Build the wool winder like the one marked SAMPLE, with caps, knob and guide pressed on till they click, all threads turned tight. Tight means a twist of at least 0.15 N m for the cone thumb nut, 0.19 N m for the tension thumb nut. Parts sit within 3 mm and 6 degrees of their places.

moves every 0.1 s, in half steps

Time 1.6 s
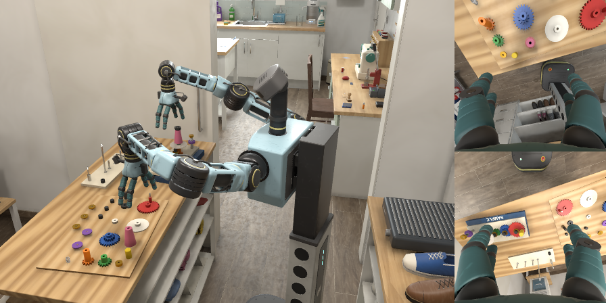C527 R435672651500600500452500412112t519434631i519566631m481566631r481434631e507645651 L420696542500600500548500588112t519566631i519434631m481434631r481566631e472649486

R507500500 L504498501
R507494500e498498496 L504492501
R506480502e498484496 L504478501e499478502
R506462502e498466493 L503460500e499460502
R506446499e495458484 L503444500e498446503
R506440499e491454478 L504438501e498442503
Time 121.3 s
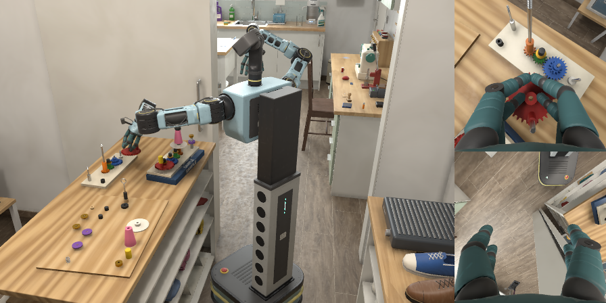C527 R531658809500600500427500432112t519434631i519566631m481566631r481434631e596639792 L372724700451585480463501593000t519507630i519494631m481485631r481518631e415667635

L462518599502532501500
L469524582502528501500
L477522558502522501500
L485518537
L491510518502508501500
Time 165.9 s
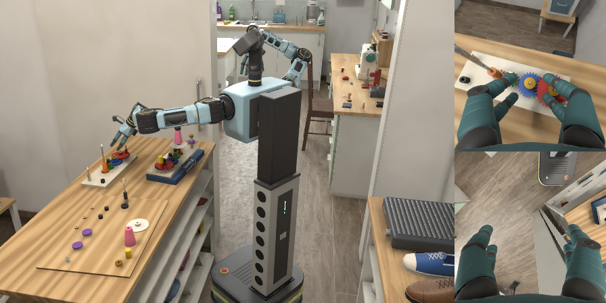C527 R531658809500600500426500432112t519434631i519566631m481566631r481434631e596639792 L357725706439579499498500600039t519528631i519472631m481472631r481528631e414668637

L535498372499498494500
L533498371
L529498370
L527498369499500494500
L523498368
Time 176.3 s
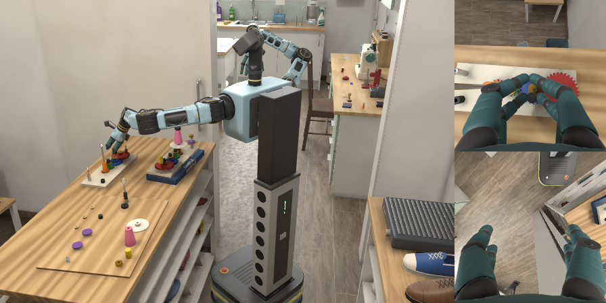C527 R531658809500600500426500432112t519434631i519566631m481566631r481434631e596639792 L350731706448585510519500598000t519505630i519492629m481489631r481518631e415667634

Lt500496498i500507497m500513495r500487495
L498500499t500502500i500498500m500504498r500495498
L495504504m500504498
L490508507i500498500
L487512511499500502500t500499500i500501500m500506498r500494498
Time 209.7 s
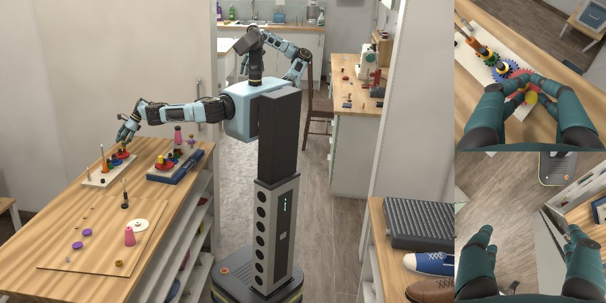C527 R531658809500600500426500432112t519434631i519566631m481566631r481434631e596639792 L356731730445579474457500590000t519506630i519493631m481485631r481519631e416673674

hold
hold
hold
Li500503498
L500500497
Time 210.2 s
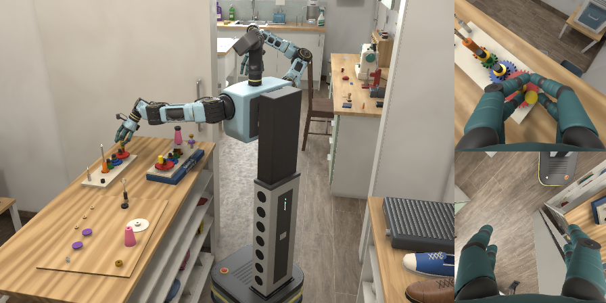C527 R531658809500600500427500432112t519434631i519566631m481566631r481434631e596639792 L355731730445579474457500590000t519506630i519493630m481485631r481519631e417673676

hold
hold
Li500503499
L500500497500502500500t500504500i500498500m500501499r500498499
Lt500513501i500488501m500496500r500502500
L500498497500500500500t500519501i500482501m500492500r500505500
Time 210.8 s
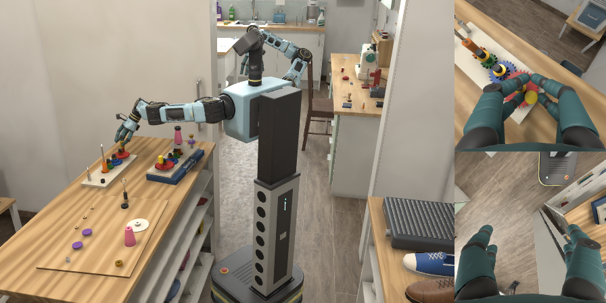C527 R531658809500600500427500432112t519434631i519566631m481566631r481434631e596639792 L355731730444579474458500591003t519510630i519491630m481483631r481519631e417673676

L500492497t500516501i500483501m500492500r500505500
L501484498i500490500
L502470497500502500500t500503500m500497500
L502460497500504500500
L501456498499510502500
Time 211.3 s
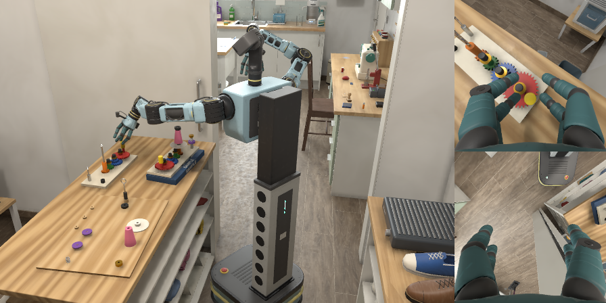C527 R531658809500600500427500432112t519434631i519566631m481566631r481434631e596639792 L354728730444579475458500591034t519525631i519475631m481476631r481524631e416672675

L500458497499512502500t500499500
L500468500500514500500i500501500
L500478500500512500500
L500488497500510500500t500499500
L501494498
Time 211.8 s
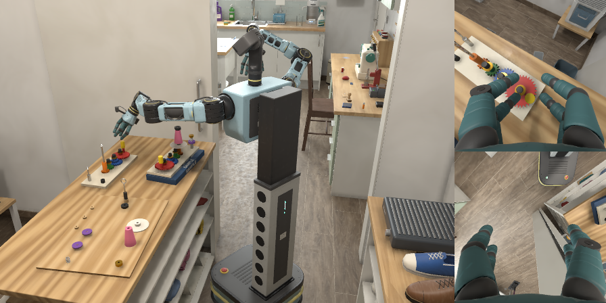C527 R531658809500600500426500432112t519434631i519566631m481566631r481434631e596639792 L354722730442579479466500594033t519525631i519475631m481476631r481524631e415669671

hold
hold
hold
Lt500495500i500505500m500504500r500495500
hold
Lt500495500i500505500m500504500r500495500
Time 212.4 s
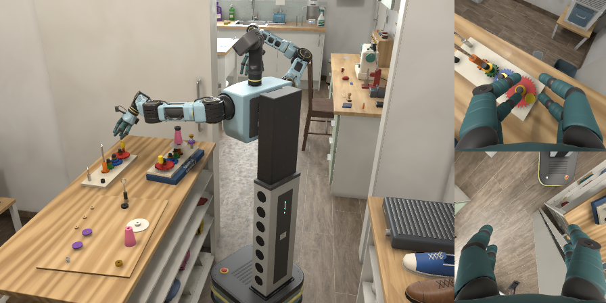C527 R531658809500600500427500432112t519434631i519566631m481566631r481434631e596639792 L354721730442579480467500595024t519520631i519479631m481479631r481520631e415669670

Lt500495500i500505500m500504500r500495500
Lt500495500i500505500m500504500r500495500
Lt500495500i500505500m500504500r500495500
Lt500495500i500505500m500504500r500495500
Lt500495500i500505500m500504500r500495500
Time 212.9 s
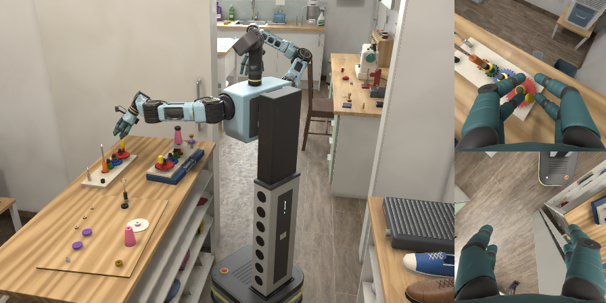C527 R531658809500600500426500432112t519434631i519566631m481566631r481434631e596639792 L354721730442579480467500595011t519513631i519486631m481484631r481514631e415669670

Lt500495500i500505500m500504500r500495500
Lt500495500i500505500m500504500r500495500
Lt500495500i500505500m500504500r500495500
Lt500495500i500505500m500504500r500495500
L502506497i500505500m500502500r500495500
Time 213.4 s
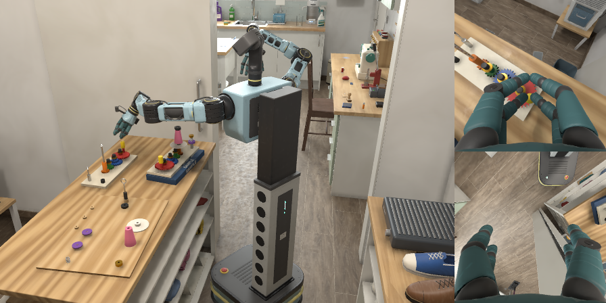C527 R531658809500600500426500432112t519434631i519566631m481566631r481434631e596639792 L354721730442579480467500595000t519506632i519492631m481489631r481507631e415669670

L502514497502498501500t500495498i500507497m500506498r500493497
L504524495t500490495i500514493m500513494r500487493
L502530497t500495498i500506497m500505498r500496498
L502530497500500500500m500504499
L500530497
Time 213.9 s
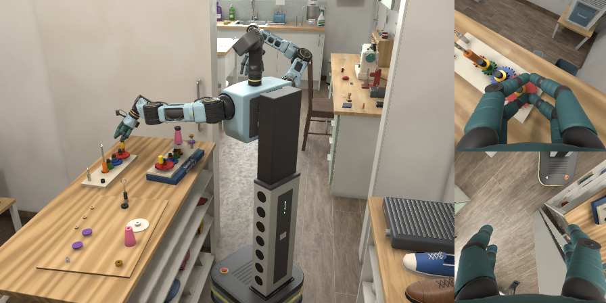C527 R531658809500600500426500432112t519434631i519566631m481566631r481434631e596639792 L354727730442579480467500594000t519505631i519493631m481491630r481504630e415671671

L498528496t500497498i500505498m500503499r500497499
L496530495
L495532494
L493536492r500499500
hold
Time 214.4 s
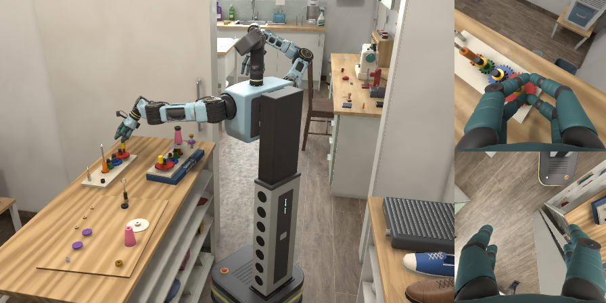C527 R532658809500600500426500432112t519434631i519566631m481566631r481434631e596639792 L355728731441579481467498594000t519505631i519493631m481490631r481502628e415672672

hold
Lt500497499i500504498
Lm500504499
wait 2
L494520491r500500502
L496508492t500498499
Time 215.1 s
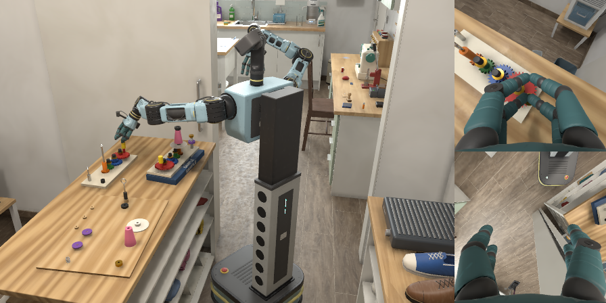C527 R532658809500600500426500432112t519434631i519566631m481566631r481434631e596639792 L355728731442579481467498594000t519505631i519493631m481490630r481503627e415672672

L498490493
L500472493497504500500m500503499
L500464493498512503500
L504464491499524504500
L504478488499534504500r500498499
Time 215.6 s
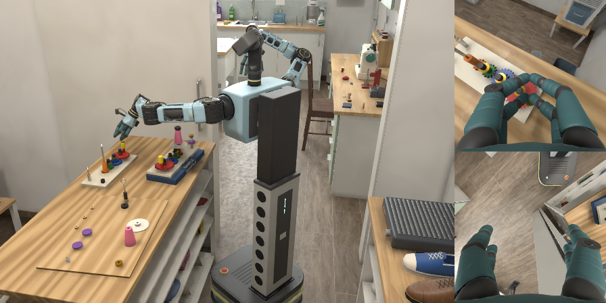C527 R530658809500600500427500432112t519434631i519566631m481566631r481434631e596639792 L354724730440578483473500596000t519506631i519493631m481491630r481505630e414670668

L499490487499540504500m500503499
L497500488499544504500
L497504488499546504500
L497504488501546506500i500503498r500497499
L499502487501546506500
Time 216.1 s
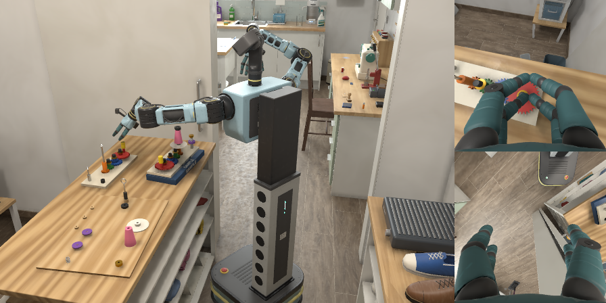C527 R530658809500600500427500432112t519434631i519566631m481566631r481434631e596639792 L353723728435576502503500600000t519506631i519493631m481491630r481504630e413669655

L501502486501546506500m500504498
L501502486501546506500m500504499
L499502484502546504500
L498502486502544504500
L498502486502544504500
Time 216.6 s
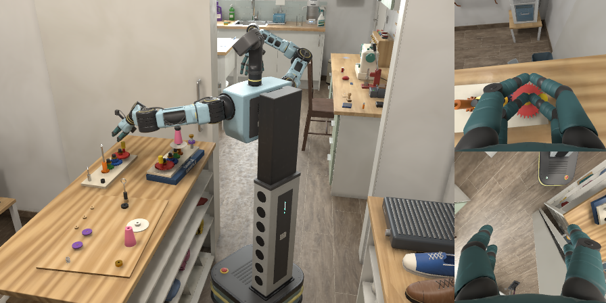C527 R531658809500600500426500432112t519434631i519566631m481566631r481434631e596639792 L353723726437574524536500593000t519505631i519492630m481491631r481504630e414668642

L499506487502542504500
L498520489503534502500r500497499
L500534490503524502500e503502485
L501544496502514501500
L501544498
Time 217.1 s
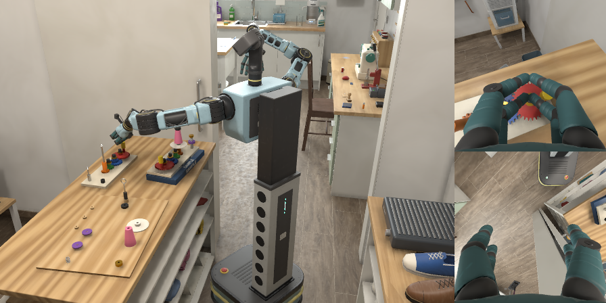C527 R531658809500600500427500432112t519434631i519566631m481566631r481434631e596639792 L353728725442572539556500583000t519505631i519492630m481491631r481504630e415669636

L501540498
L501536498
L500532500
L497528500
L496532499
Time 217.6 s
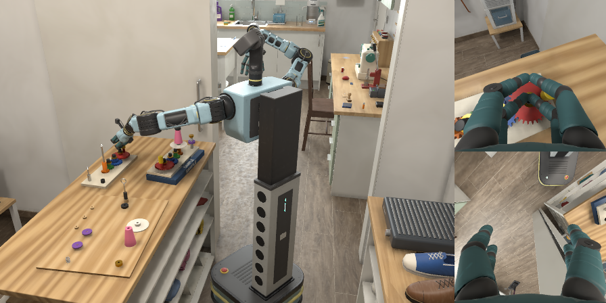C527 R531658809500600500426500432112t519434631i519566631m481566631r481434631e596639792 L353734725443571540557499582000t519505631i519492630m481491631r481503629e415670637

L494534498
Lm500504498
Lr500500501
hold
Lr500501502
hold
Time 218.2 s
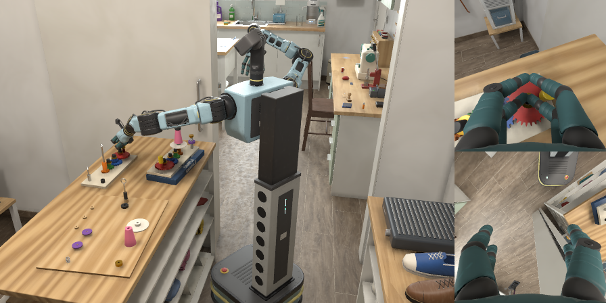C527 R532658809500600500426500432112t519434631i519566631m481566631r481434631e596639792 L353734726443571541557499582000t519505631i519492630m481489631r481501627e415671638

hold
L496518492m500504499
L498506489
L498486486
L495466479m500504498
L489460464498496499500
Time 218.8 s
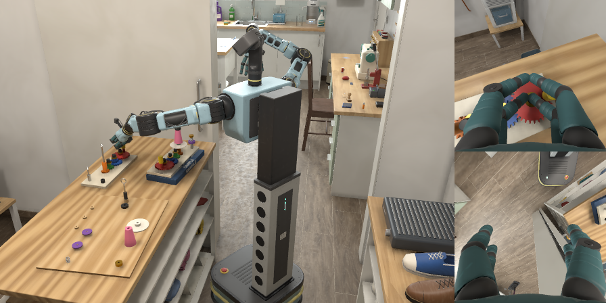C527 R530659809500600500427500432112t519434631i519566631m481566631r481434631e596639792 L352732724443572539557500582000t519505631i519492630m481491631r481504630e415670636

L487464451496494495500
L486482435494488491500m500503499r500498499
L485498429492484487500
L487512441494486488500
L490522456494490491500
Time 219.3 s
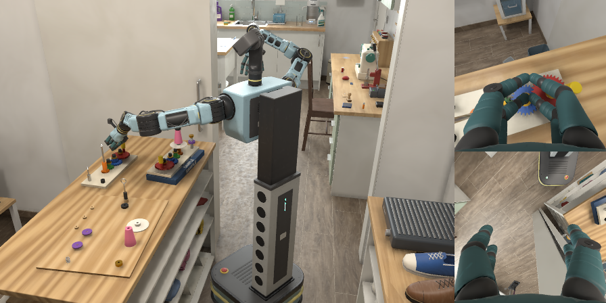C527 R531658809500600500427500432112t519434631i519566631m481566631r481434631e596639792 L349730712445577532550499587000t519505631i519492630m481491630r481504630e417668630

L496528475496494495500
L498532489
L500532497
L497530500r500497499
L497530500r500498500
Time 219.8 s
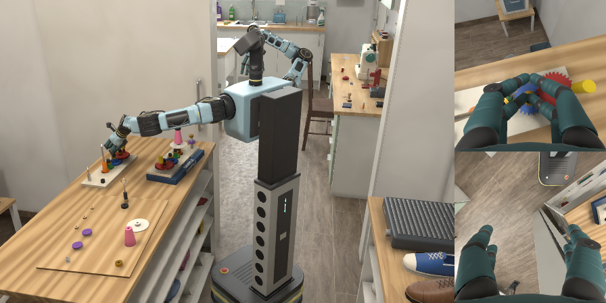C527 R532658809500600500426500432112t519434631i519566631m481566631r481434631e596639792 L348734710446578531548499588000t519505631i519492630m481490631r481502628e416669631

L496534499m500504499
Lr500500501
L495530494
Lm500505498r500502502
hold
hold
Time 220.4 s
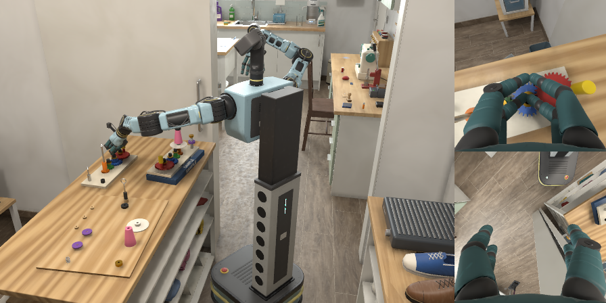C527 R532658809500600500426500432112t519434631i519566631m481566631r481434631e596639792 L348735711446578531548499588000t519505631i519492630m481489631r481501626e416669632

L497518490
L500506490m500504499
L501486488497498500500
L502468487499492502500
L503464485502482507500
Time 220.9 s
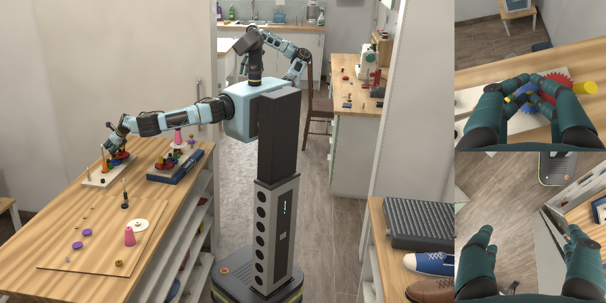C527 R530658809500600500427500432112t519434631i519566631m481566631r481434631e596639792 L348732709445579528545500589000t519505631i519492630m481490631r481504629e417669630

L505468484506470509500
L504480481505462514500
L501488481505456514500m500503499e495500514
L499494482504454515500r500498499e493500520
L499496482504454515500
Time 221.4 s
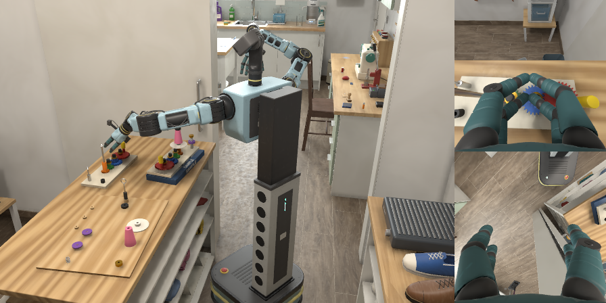C527 R531658809500600500426500432112t519434631i519566631m481566631r481434631e596639792 L348729705432573513519500598000t519505631i519492630m481491631r481504629e417668630

L500498480501454516500m500503499
L503496480501452516500
L503496480499452514500
L501496481498452516500
L500498483497454515500m500504499r500497500
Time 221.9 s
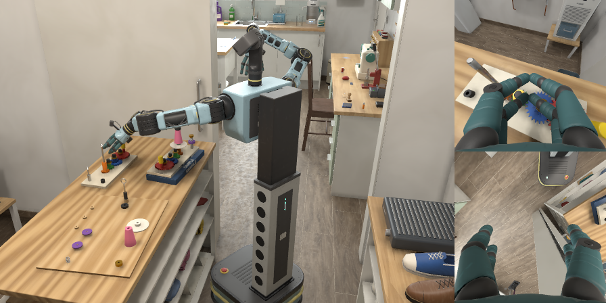C527 R531658809500600500427500432112t519434631i519566631m481566631r481434631e596639792 L347728700425565489485500599000t519505631i519492630m481491631r481504629e415670637

L500498483497454515500
L498498479497456515500r500497499
L499502474496462512500
L496510472497472508500
L494520471
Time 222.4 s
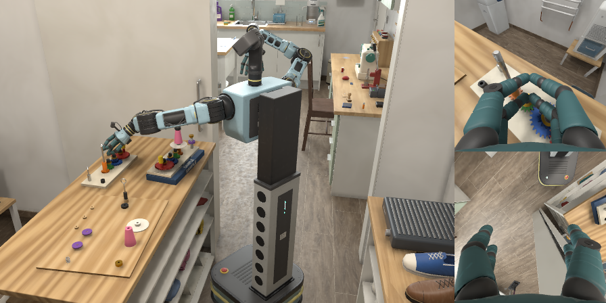C527 R531658809500600500427500432112t519434631i519566631m481566631r481434631e596639792 L347729695426558467459499591000t519505631i519492630m481491631r481504630e414673645

L495530479499492502500
L497534488
L498532493
L496530495
L498528496
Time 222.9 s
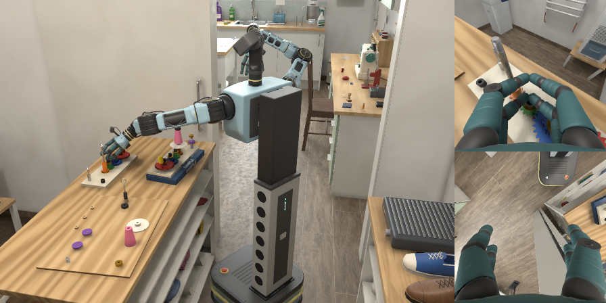C527 R531658809500600500426500432112t519434631i519566631m481566631r481434631e596639792 L345734693426557465457499590000t519505631i519492630m481491631r481504629e414675647

L498528496
L498530496
hold
hold
hold
L499520494498502496500t500499499r500499501
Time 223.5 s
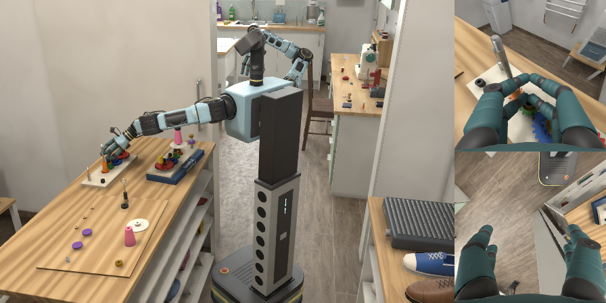C527 R532659809500600500426500432112t519434631i519566631m481566631r481434631e596639792 L345734693425556465456498590000t519505631i519492630m481491631r481503628e414675647

L499512494t500504500i500498500m500499499r500504502
L498496496t500515501i500488501m500490500r500514503
L500478497t500521501i500481501m500484501r500521503
L502460507m500485500r500523502
L508446516i500487500
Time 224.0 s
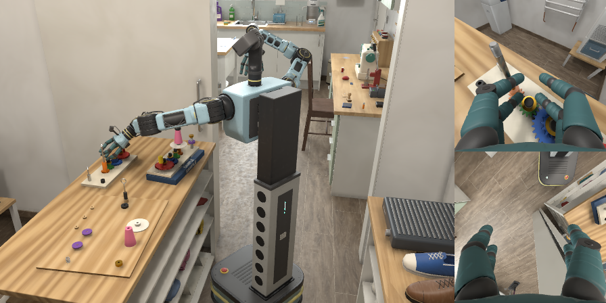C527 R530659809500600500426500432112t519434631i519566631m481566631r481434631e596639792 L345732694426557465457500590026t519524632i519482631m481479632r481520631e414674646

L516446529501502498500t500503500i500490501m500496500r500506500e496480512
L521454543502506497500t500500499i500493500e495482524
L520466557503512492500i500499500
L519474566505518486500i500501500
L517478567507526480500t500499500i500502500
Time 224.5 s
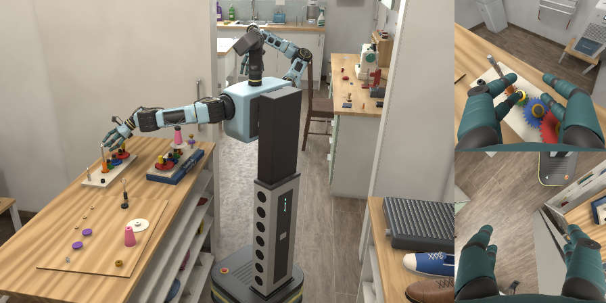C527 R531658809500600500427500432112t519434631i519566631m481566631r481434631e596639792 L348723703426561470462500593037t519526631i519472631m481475632r481526631e413671649

L517480567507532478500i500503500r500499500
L519484566508536476500i500502500
L517488567507536473500
L515496568506536472500
L515502568503536472500
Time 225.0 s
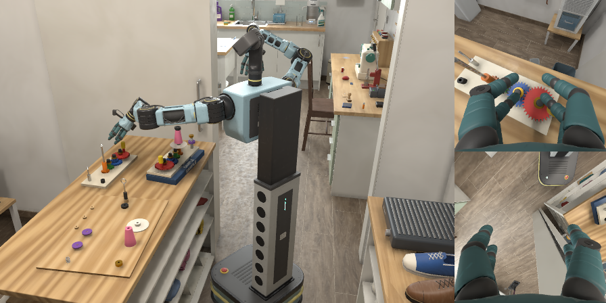C527 R531658809500600500427500432112t519434631i519566631m481566631r481434631e596639792 L352721718434575490486500599034t519525631i519475631m481475632r481525631e413669652

L515506563503534475500
L513508557502530477500
L511506543503524482500
L507504530501518488500
L505502516500510493500
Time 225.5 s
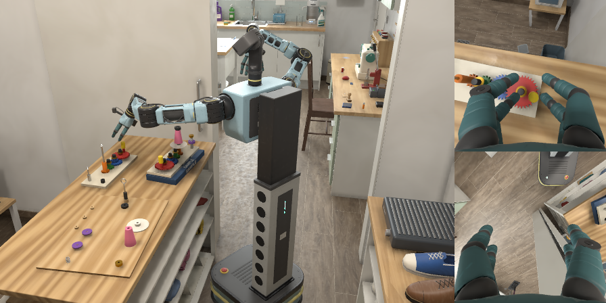C527 R531658809500600500427500432112t519434631i519566631m481566631r481434631e596639792 L354722730446584503506500600034t519525631i519475631m481475632r481525631e413669657

hold
hold
hold
hold
L501504498
L503510500
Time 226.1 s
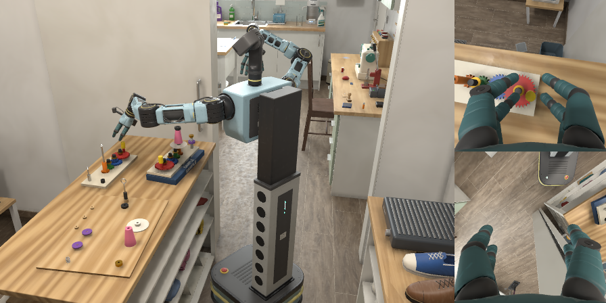C527 R531658809500600500426500432112t519434631i519566631m481566631r481434631e596639792 L354723731447585504508500600034t519525631i519475631m481475632r481525631e413669658

L503520500
L503530500
L504536498500502500500
L504536498
L501530498
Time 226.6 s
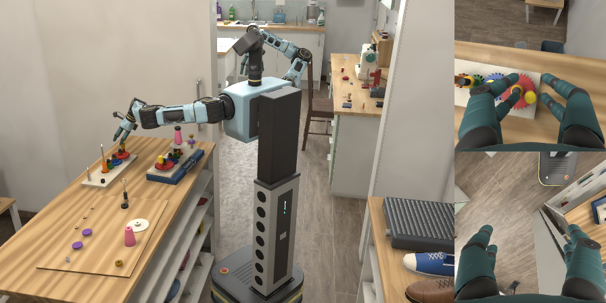C527 R531658809500600500427500432112t519434631i519566631m481566631r481434631e596639792 L354729731447585505508500600034t519525631i519475631m481475632r481525631e413671659

L501522498
L501512498
hold
hold
hold
Lt500495500i500505500m500506499r500495500
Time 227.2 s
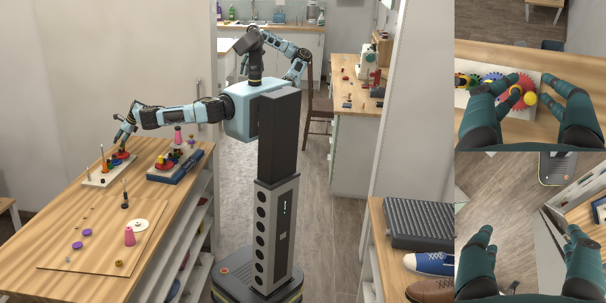C527 R531658809500600500426500432112t519434631i519566631m481566631r481434631e596639792 L354732731447585505509500600034t519525631i519475631m481475632r481525631e413672659

hold
Lt500495500i500505500m500506500r500495500
Lt500495500i500505500m500505500r500495500
Lt500495500i500505500m500505500r500495500
Lt500495500i500505500m500505500r500495500
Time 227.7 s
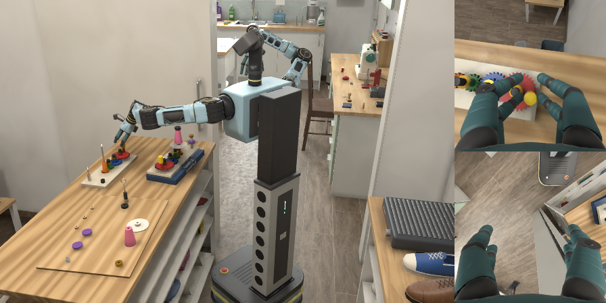C527 R531658809500600500426500432112t519434631i519566631m481566631r481434631e596639792 L354732731447585505509500600018t519517631i519482631m481482631r481518631e413672659

Lt500495500i500505500m500502500r500498500
Lt500495500i500505500m500500499r500501500
Lt500495500i500505500m500500499
Lt500495500i500505500
Lt500495500i500505500r500499500
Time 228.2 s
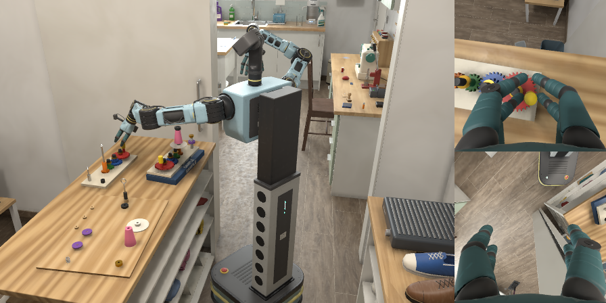C527 R531658809500600500426500432112t519434631i519566631m481566631r481434631e596639792 L354732731447585505509500600006t519511631i519489631m481482631r481519631e413672659

Lt500495500i500505500m500499500
Lt500495500i500505500
Lt500499500i500501500m500501500r500498499
Lt500497498i500505497m500506498r500493497
Lt500498498i500504497r500494498
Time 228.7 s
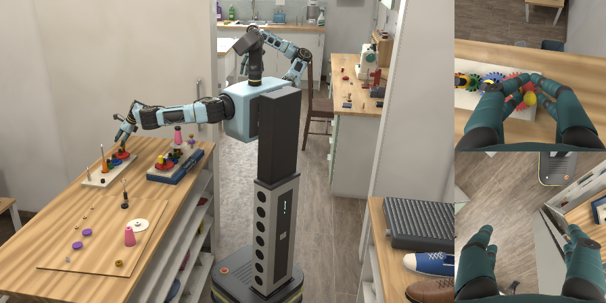C527 R531658809500600500426500432112t519434631i519566631m481566631r481434631e596639792 L354732731447585505509500600000t519506631i519493631m481482631r481517631e413672659

Lt500495497i500509496m500510497r500489497
Lt500499499i500503499m500504499r500495499
Li500503499m500504499
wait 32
L501498498500498500500
hold
hold
